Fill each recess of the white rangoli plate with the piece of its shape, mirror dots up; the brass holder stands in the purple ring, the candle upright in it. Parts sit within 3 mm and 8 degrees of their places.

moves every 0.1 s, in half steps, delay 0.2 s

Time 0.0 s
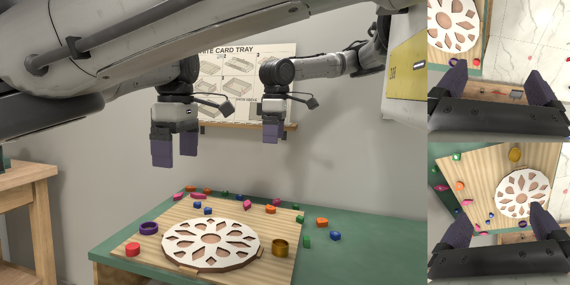C511 R541535446500600500465500406094e615476478 L481536386500600500465500406094e463499307

hold
B501500498
B505500494
B510500489
B516500482
B521500476
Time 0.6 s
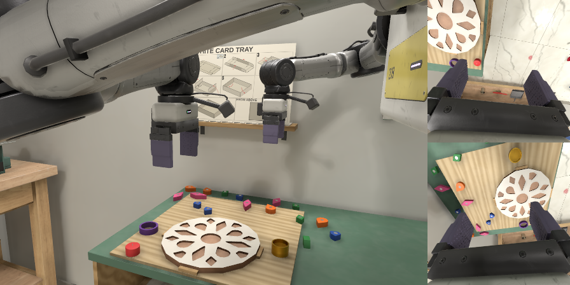C511 R541535447500600500464500407094e616476478 L481536387500600500464500407094e462499308

B526501470
B531502465
B537503460
B542504456
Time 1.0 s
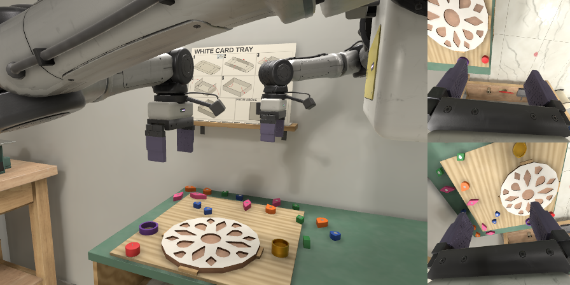C511 R541535453500600500457500410094e618476478 L477536398500600500457500410094e453499319

B547506451
B551509446
B555512442
B558514439
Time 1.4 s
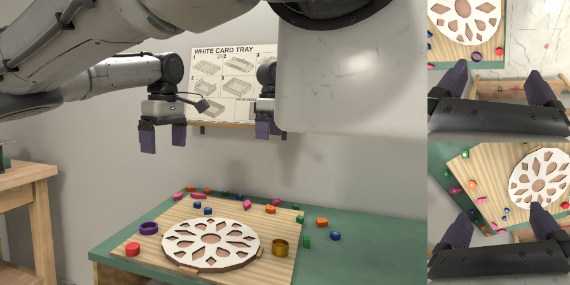C511 R540535462500600500445500417094e620476477 L469536417500600500445500417094e436499340

B561518437
B563523434
B565527432
B566530430
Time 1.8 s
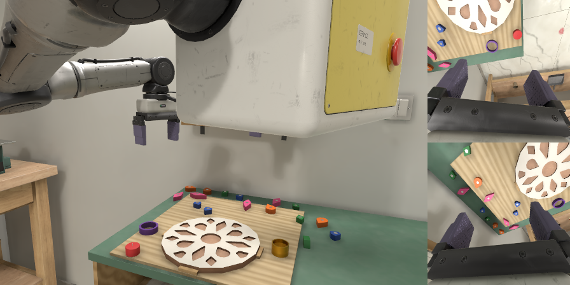C511 R539535471500600500430500428094e620476471 L460536440500600500430500428094e414499371

B566534429
B564539429
B561542429
B559544430
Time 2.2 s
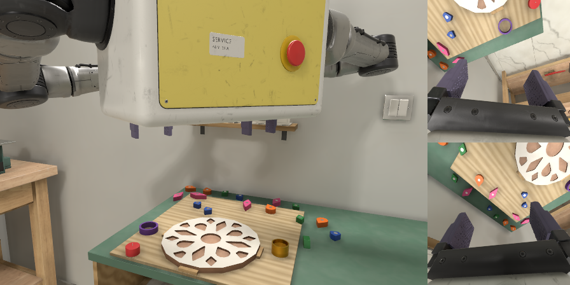C511 R535535477500600500418500442094e614476461 L452536460500600500418500442094e392499405

B555546431
B551548432
B546548434
B541548437
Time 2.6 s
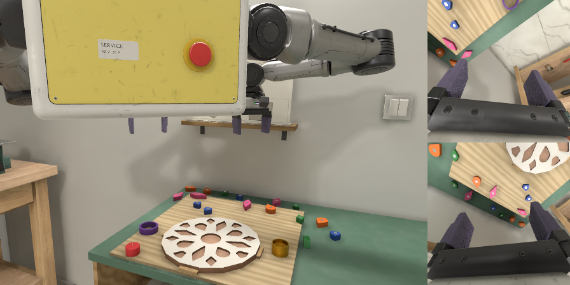C511 R529535478500600500408500461094e604476446 L445536479500600500408500461094e375499438

B537547440
B532545443
B527543447
B523539451
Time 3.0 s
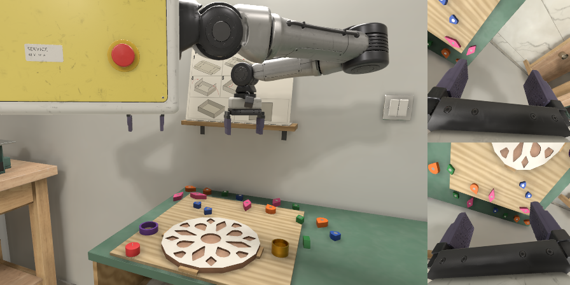C511 R522535474500600500402500481094e590476429 L440536493500600500402500481094e363499465

B520535456
B516532461
B512528466
B509523471
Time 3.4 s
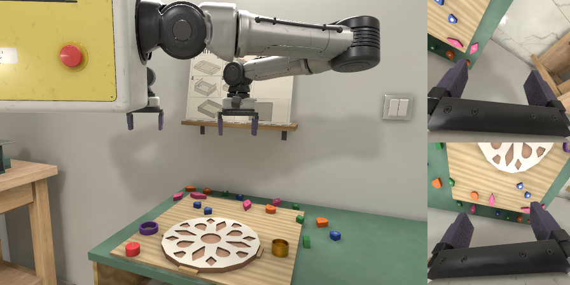C511 R517535469500600500400500495094e577476414 L438536499500600500400500495094e358499483

B507518477
B505514483
B503509489
hold
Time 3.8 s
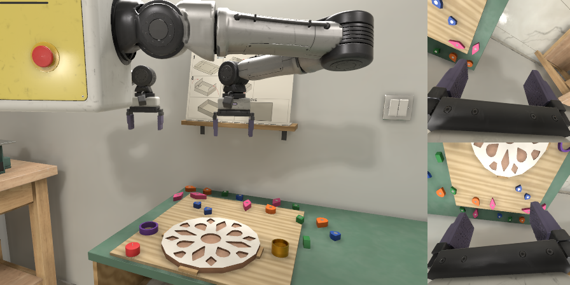C511 R513535464500600500400500503094e568476404 L437536501500600500400500503094e357499492

hold
hold
hold
hold
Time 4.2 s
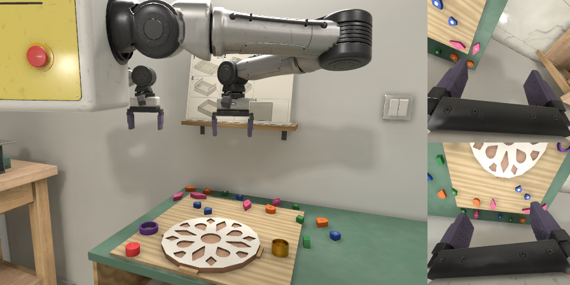C511 R513535463500600500400500504094e566476402 L437536501500600500400500505094e356499494

hold
R516508503500496500460
R533518507500492500460
R551528510500490500460
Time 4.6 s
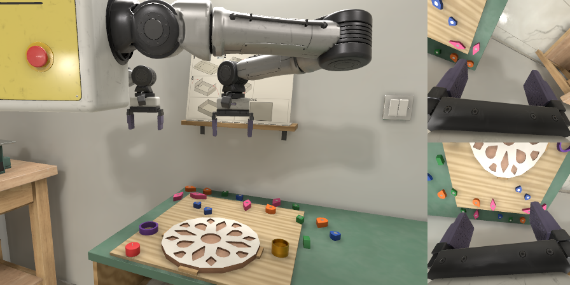C511 R513535463500600500400500504094e566476402 L437536501500600500400500505094e356499494

R561536513500486500500
R573546514500484500500
R582554517500482500460
R586560517502480500460
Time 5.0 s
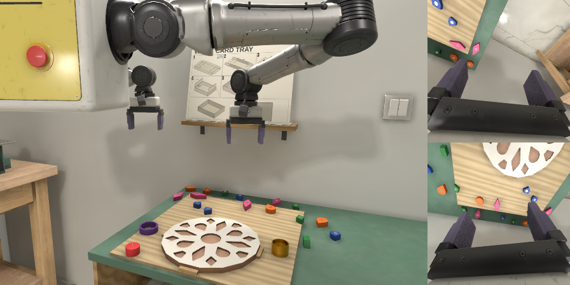C511 R523541465500600500400500496087e566468401 L437536501500600500400500505094e356499494

R584564517502480500468
R580568517500480498500
R576572515500478498500
R574576516500478500500
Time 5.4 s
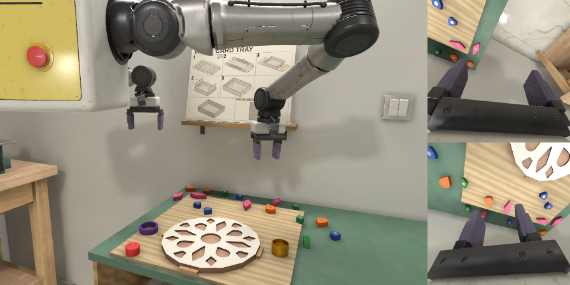C511 R541553468499600500402499482051e566468401 L437536501500600500400500505094e356499494

R569578514500480500500
R564584514502480498500
R557588513502480498500
R551592512500480500500
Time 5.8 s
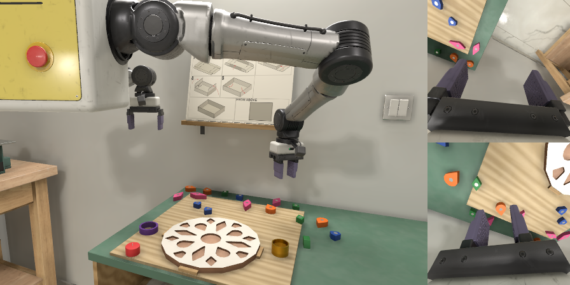C511 R557570471499600500406499467037e566482401 L437536501500600500400500505094e356499494

R545590510500480500500
R533582509502482498500
R523570506502486498500
R514554505500490498500
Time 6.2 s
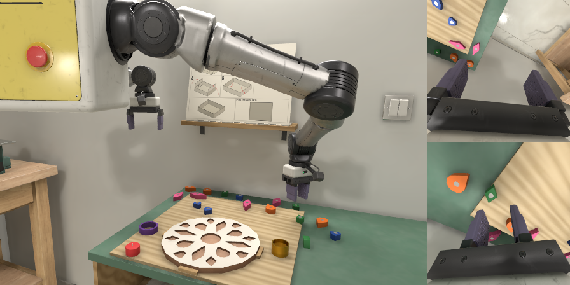C511 R569589474499600500412499453037e562501403 L437536501500600500400500505094e356499494

R508540503500492500500
R502520504
hold
hold
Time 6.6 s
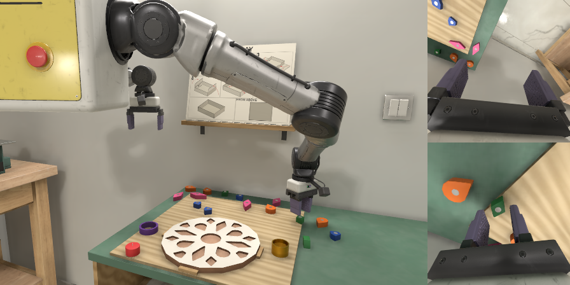C511 R572601474499600500416500445037e557512406 L437536501500600500400500505094e356499494

R500500500
R500502500
R502512500500502500500
R502524500500504500500
R500526500
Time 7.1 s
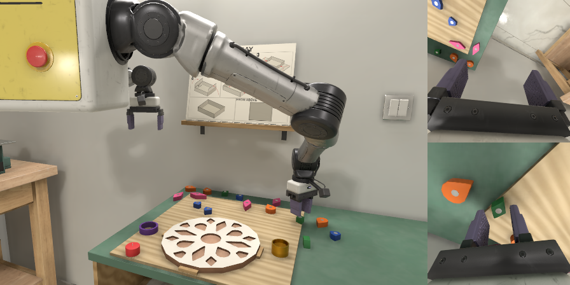C511 R573602474500600500416500445037e557512407 L437536501500600500400500505094e356499494

R500522500
R500516502
R500510500
hold
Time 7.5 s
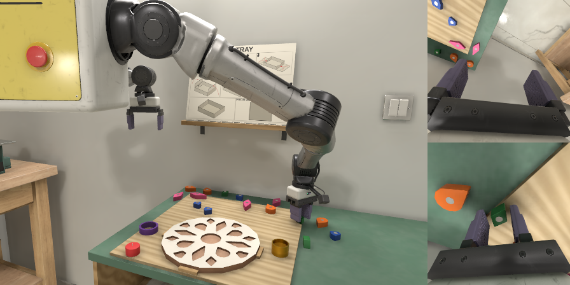C511 R573607474500600500415500447037e555516408 L437536501500600500400500505094e356499494

hold
R500500500500500500463
hold
hold
hold
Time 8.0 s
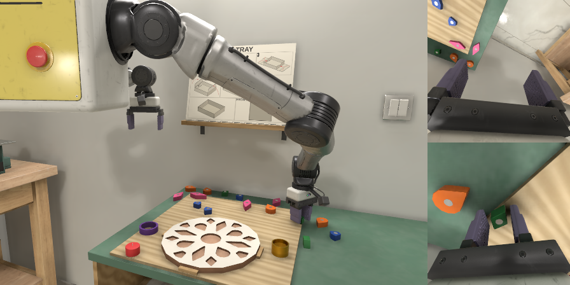C511 R573608474500600500415500447037e554517408 L437536501500600500400500505094e356499494

hold
hold
R500496500
R500478500
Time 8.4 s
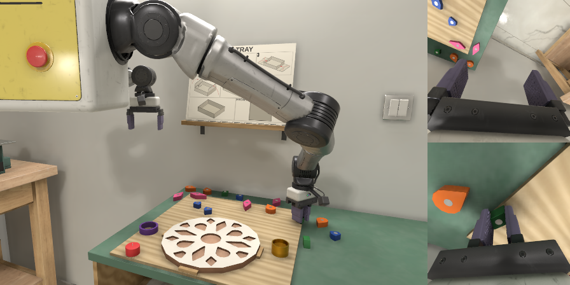C511 R573608474500600500415500447022e554517408 L437536501500600500400500505094e356499494

R498460498
R482456483
R461462465
R441470447500498500500
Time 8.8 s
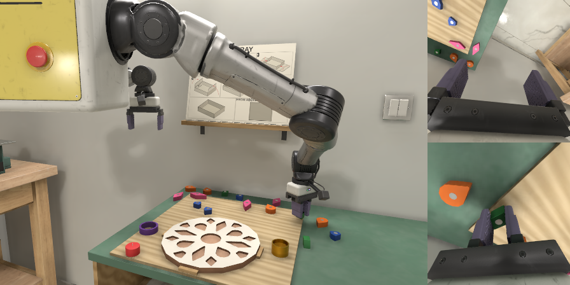C511 R572602474500600500415500447022e556514407 L437536501500600500400500505094e356499494

R430474438
R424480432
R424484432498498502500
R424490432
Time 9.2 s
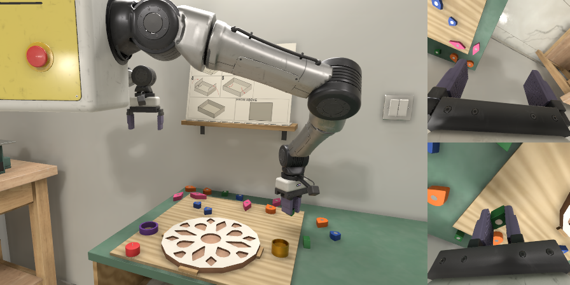C511 R559596463501600501416501446022e562500399 L437536501500600500400500505094e356499494

R424492432
R422494431500498500500
R422496431
R422500431500498502500
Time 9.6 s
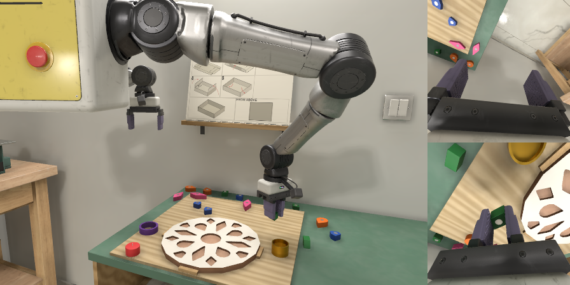C511 R543593449500600500416500445022e565489397 L437536501500600500400500505094e356499494

R424502432500498502500
R424504432
R424506432500498500500
R424508432
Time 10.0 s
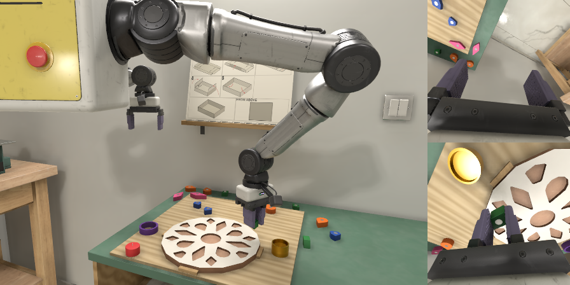C511 R528593436500600500417500444022e565486396 L437536501500600500400500505094e356499494

R424510432498498500500
R428514436
R435518442500498500500
R448520452
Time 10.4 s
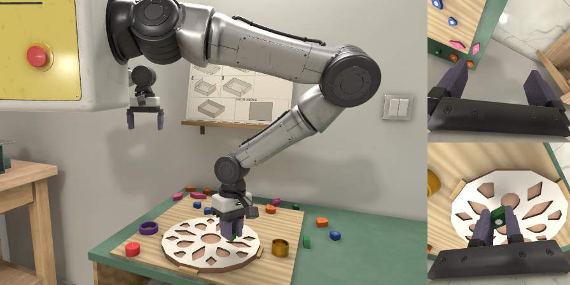C511 R509595420500600500418500443022e563494391 L437536501500600500400500505094e356499494

R461520465
R478520480
R491520493
R498512500
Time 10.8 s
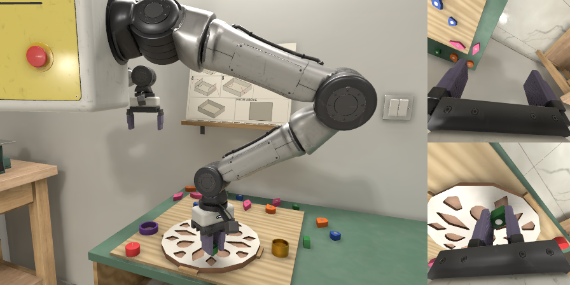C511 R500599411500600500418500442022e559504383 L437536501500600500400500505094e356499494

hold
R502500500
hold
hold
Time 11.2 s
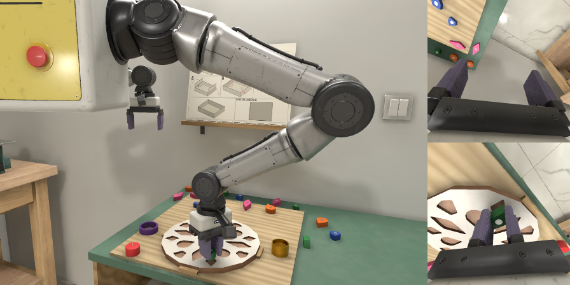C511 R499602410500600500418500442022e558507382 L437536501500600500400500505094e356499494

hold
R500502500
R502508498
R502510498
R500510498
R500508500
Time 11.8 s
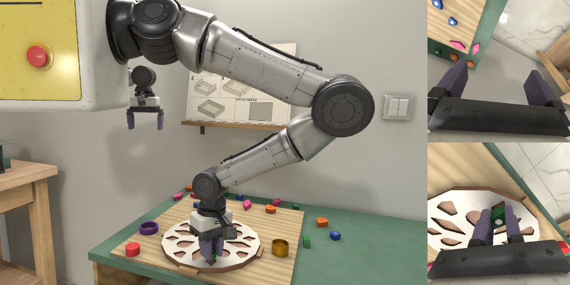C511 R499602410500600500418500442022e558507382 L437536501500600500400500505094e356499494

R500508500
R500508500
R500508500
R500508500
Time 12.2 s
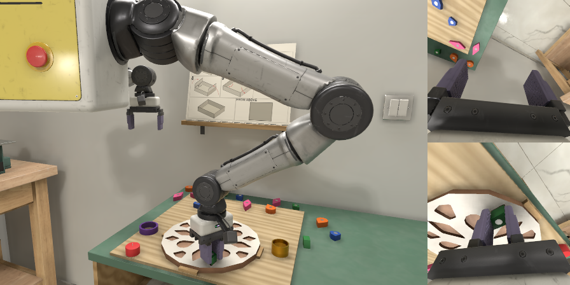C511 R499604410500600500418500442022e557508381 L437536501500600500400500505094e356499494

hold
hold
R500500500500498500510
R500500500500498500506
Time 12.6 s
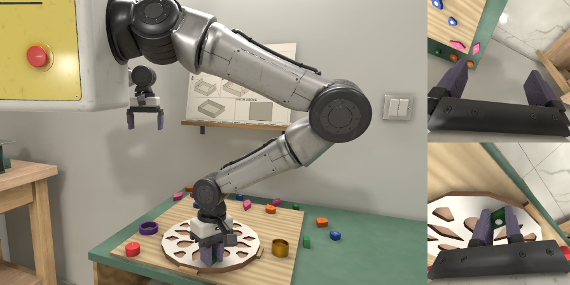C511 R499606410500600500418500442022e557510381 L437536501500600500400500505094e356499494

hold
hold
R500498500
R498482500
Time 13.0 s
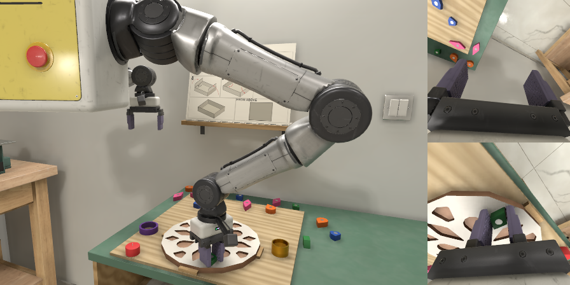C511 R499606410500600500419500442031e557509381 L437536501500600500400500505094e356499494

R498464504500502500500
R494462529500508502500
R489470559502512502537
R483476586502516502500
